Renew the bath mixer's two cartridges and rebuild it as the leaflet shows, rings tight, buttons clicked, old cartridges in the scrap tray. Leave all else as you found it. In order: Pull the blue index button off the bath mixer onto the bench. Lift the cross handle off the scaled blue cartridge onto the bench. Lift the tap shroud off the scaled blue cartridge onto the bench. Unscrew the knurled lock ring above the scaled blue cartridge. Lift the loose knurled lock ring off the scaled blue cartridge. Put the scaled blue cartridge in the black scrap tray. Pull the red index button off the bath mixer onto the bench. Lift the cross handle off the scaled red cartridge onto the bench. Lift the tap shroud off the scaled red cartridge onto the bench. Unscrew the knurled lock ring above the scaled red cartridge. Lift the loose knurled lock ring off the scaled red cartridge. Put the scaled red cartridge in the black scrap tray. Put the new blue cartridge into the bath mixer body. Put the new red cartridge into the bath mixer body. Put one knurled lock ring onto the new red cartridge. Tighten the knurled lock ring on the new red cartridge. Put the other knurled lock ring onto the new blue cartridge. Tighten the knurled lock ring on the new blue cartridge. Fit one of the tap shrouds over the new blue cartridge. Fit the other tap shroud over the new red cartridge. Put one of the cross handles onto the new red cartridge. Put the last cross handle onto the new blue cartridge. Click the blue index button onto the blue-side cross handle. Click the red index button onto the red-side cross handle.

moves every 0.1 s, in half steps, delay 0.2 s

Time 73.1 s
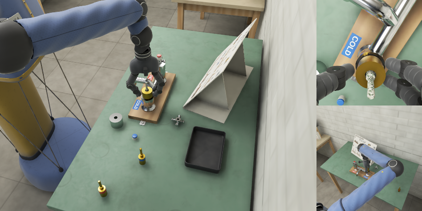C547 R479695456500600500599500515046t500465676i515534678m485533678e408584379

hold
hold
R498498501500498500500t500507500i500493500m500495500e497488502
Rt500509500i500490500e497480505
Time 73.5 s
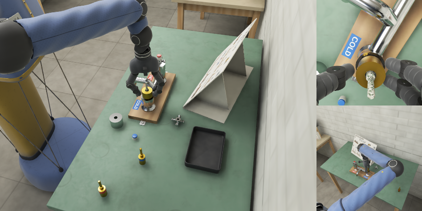C547 R479695456500600500599500515046t500465676i515534678m485533678e409584379

R498496504500498500500t500504500i500495500m500495500e498484504
R498496504500492500500t500499500i500501500m500495500e498484504
R498496501500458500500t500505499i500496499m500496499e497482505
R498496501500424500500t500516495i500487497m500490497
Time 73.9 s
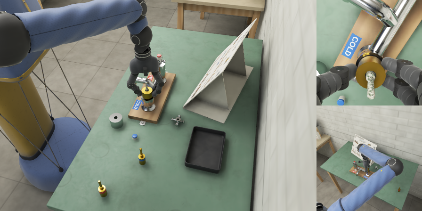C547 R479695456500600500598500518037t500469677i515529678m485529678e408579381

R500498500499410498500t500525491i500481494m500484494e498486504
R500496500499406498500t500527489i500479493m500480493
R500496500500406500500e499484508
R501496502500408500500i500479493m500480493
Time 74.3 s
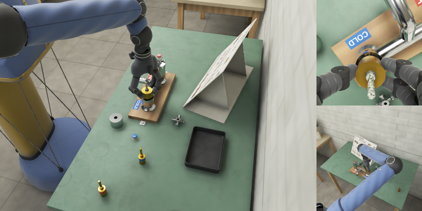C547 R479695456500600500567500574032t500472676i515527678m485527678e407575382

R501496502499408498500
R501496502499410498500
R502496503497412500500
R502496503497412500500
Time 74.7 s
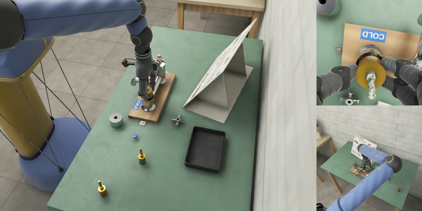C547 R480695456500600500503499600032t500473676i515527678m485527678e407571384

R502496503500410500500
R502496503500408500500e500484510
R501496504499406498500
R501496504499406498500
